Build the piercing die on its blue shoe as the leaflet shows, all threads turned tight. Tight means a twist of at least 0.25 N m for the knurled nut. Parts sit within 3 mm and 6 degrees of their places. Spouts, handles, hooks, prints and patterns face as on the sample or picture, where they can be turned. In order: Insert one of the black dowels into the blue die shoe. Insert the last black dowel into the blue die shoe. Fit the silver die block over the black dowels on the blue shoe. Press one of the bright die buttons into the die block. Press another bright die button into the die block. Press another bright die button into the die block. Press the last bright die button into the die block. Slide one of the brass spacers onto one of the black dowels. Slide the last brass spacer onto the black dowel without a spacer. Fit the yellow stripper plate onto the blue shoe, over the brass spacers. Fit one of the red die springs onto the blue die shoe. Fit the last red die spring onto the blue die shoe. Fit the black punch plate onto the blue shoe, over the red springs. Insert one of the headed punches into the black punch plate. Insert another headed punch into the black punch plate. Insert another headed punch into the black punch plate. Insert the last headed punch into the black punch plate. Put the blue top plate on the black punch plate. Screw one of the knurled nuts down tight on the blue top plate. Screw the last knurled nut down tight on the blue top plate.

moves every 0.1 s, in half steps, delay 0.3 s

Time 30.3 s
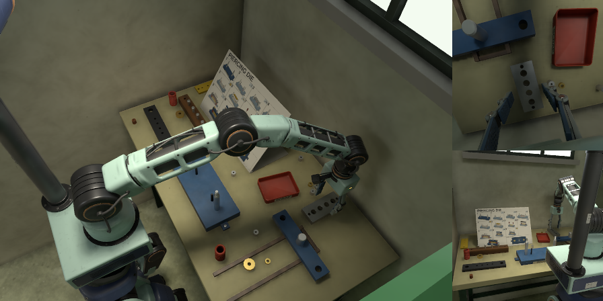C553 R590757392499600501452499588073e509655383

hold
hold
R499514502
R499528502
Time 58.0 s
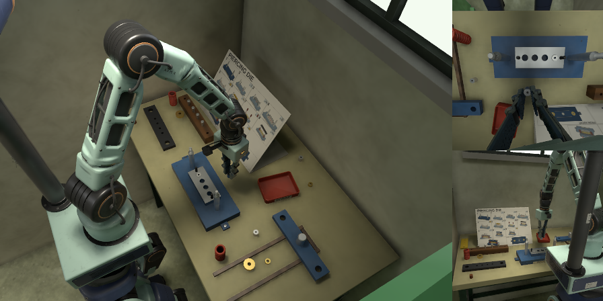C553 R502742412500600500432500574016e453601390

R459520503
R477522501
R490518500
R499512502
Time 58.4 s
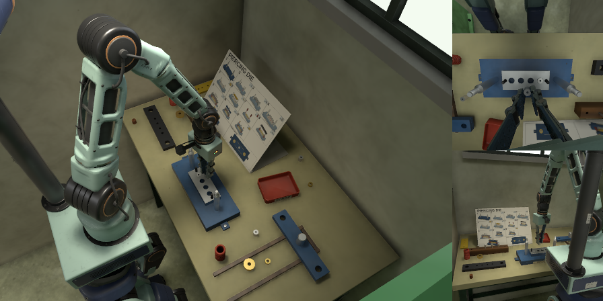C553 R486745413500600499432500574016e447599390

R502508501
hold
R500500500
hold
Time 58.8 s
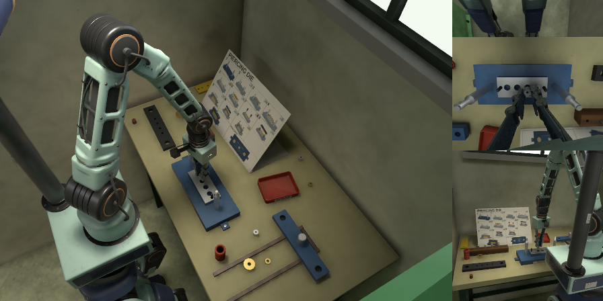C553 R484748413499600499432500574016e449601392

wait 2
R500506500
R500512500501502498500
R500516500
R500514500
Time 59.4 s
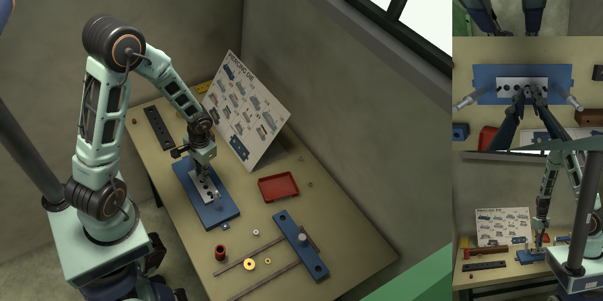C553 R484749413499600500432500574016e450601393

R500512500
R500510500
R500512500
R500512500
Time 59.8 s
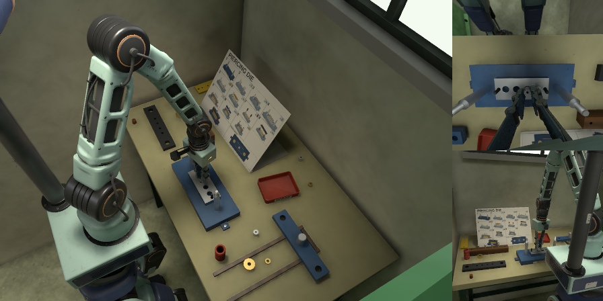C553 R484752413500600500433500574016e452602394

R500512500
hold
hold
R500506500
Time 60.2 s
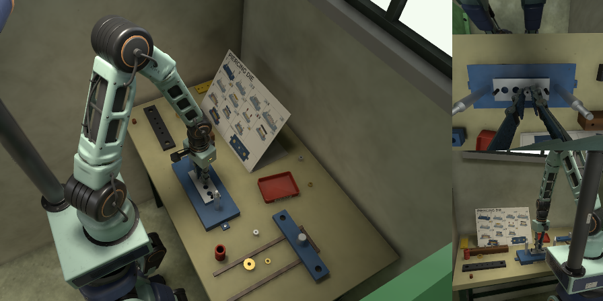C553 R484753413500600500433500574016e453603395

R500502500500500500510
R500502500500500500506
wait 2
R501498498
R500490497
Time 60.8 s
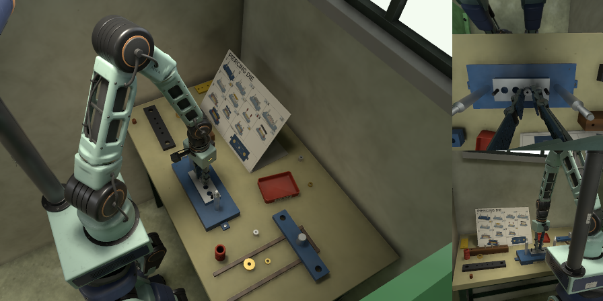C553 R484753413500600500433500574022e453603395

R498484499
R497488500
R500494500
hold
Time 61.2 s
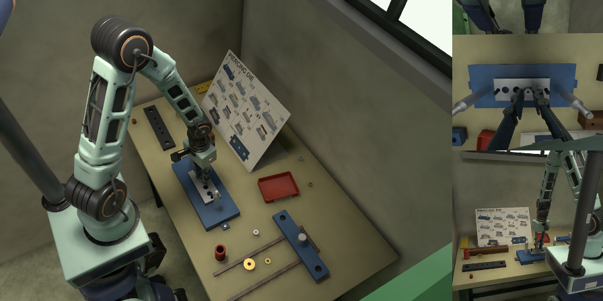C553 R484752413500600500433500574022e451602394

hold
R500500500499500502478
hold
hold
hold
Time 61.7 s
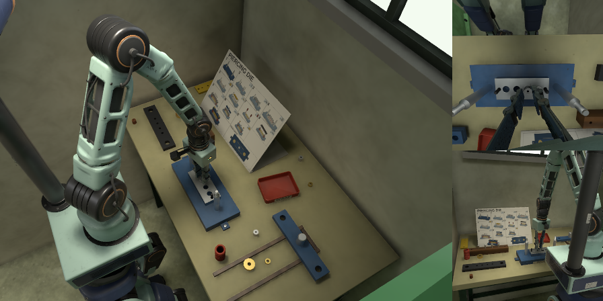C553 R484751413500600500433500574022e451602393

hold
hold
R500502500
R500506500
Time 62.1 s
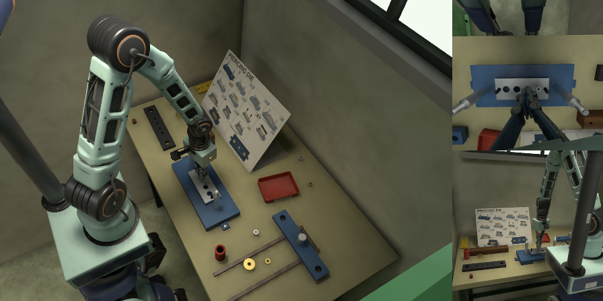C553 R484751413499600500433500574000e451602394

R500512500
R498518499
R498524499
R498534499
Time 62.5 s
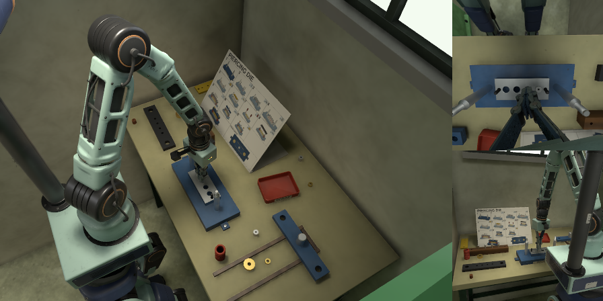C553 R484752413499600500433500574000e452602394

R497538498
R497540498
R497536498
R497532498
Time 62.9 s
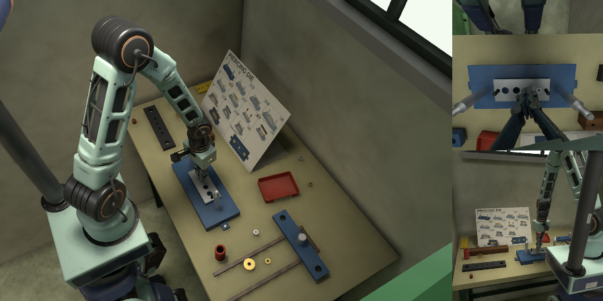C553 R484754413500600500433500574000e454604396

hold
R497524498
R498514499
R498508499
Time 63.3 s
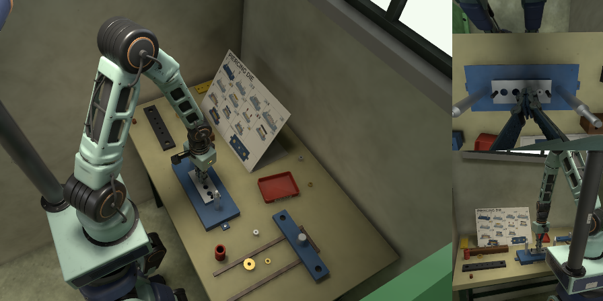C553 R484756413500600500433500574000e455605397

R500504500
hold
hold
R500490500
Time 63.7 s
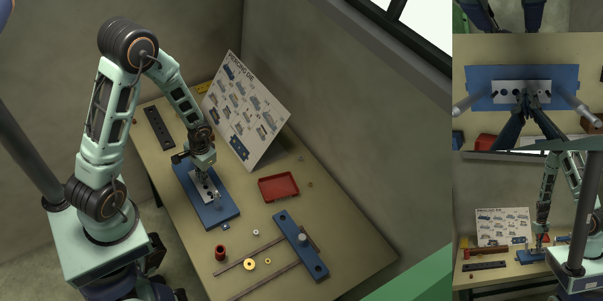C553 R484756413500600500433500574000e455604396

R504476498
R524468487
R549468476501500498525
R576476468
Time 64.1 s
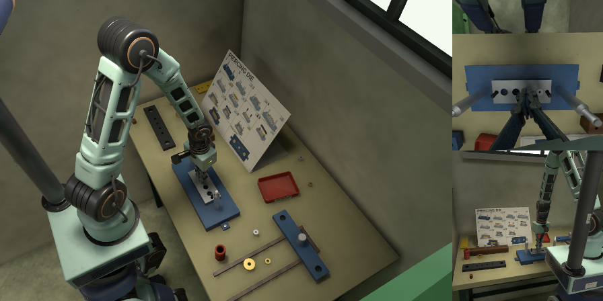C553 R484754413499600500433500574000e453603395

R594484461
R604490463
R604496473
R606500482500498497500e550528509
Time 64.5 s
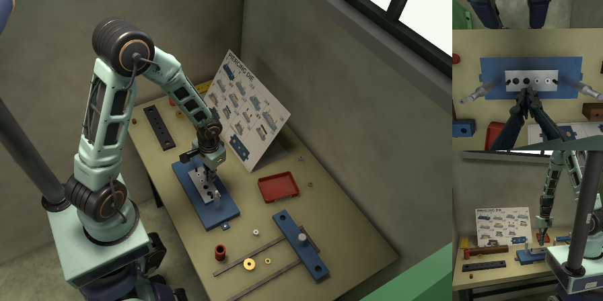C553 R497748408500600501433499574012e458602389

R606502492
R607502504
R607504514502502497500
R605504528
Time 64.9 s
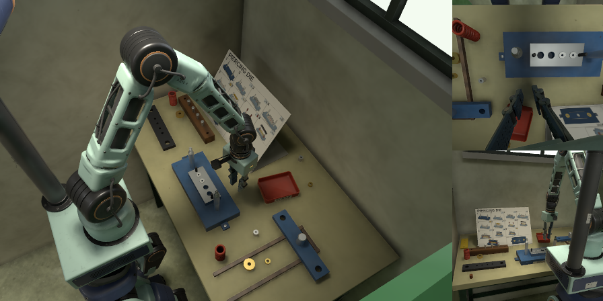C553 R520747402500600501433500574025e470608390

R600504541
R593504556
R589504565501500496500
R580504571
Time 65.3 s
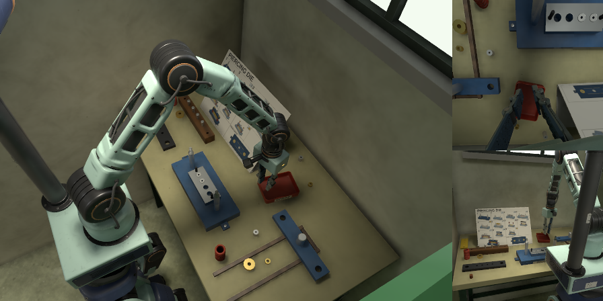C553 R544747407500600502433499574025e482619393

R574506579502498497500
R569510586
R564514587502500497500
R549516576
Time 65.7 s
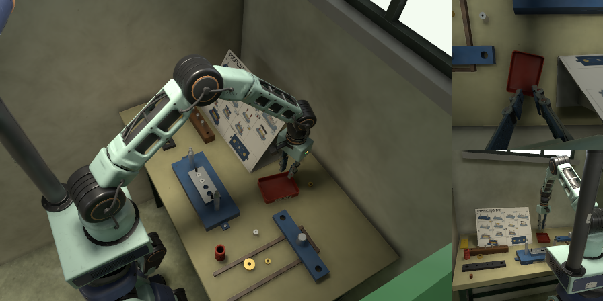C553 R562748421501600501433500574025e491634399

R536518560
R524520542
R514524525
R508518510
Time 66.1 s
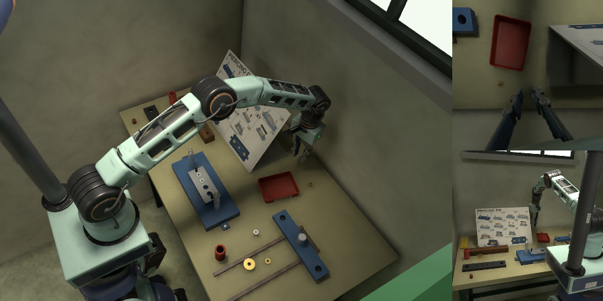C553 R574752439502600502432500574025e498654405

R502512501
R500506500
R500504500
R502502501501500498500
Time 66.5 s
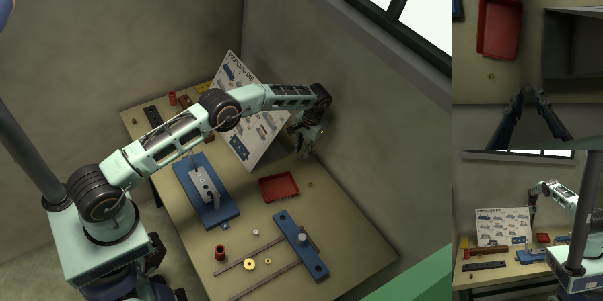C553 R577756443502600502432500574025e499660405

hold
hold
R499510502
R499522502
